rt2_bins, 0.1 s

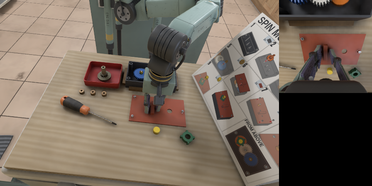R 692 167 42, 0 0 -100, -5 100 0, 25. Base. Camera 1032 135 516, -63 -3 -78, -14 99 7

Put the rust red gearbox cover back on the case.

0 128 128 128 128 128 128 255 128 128 128
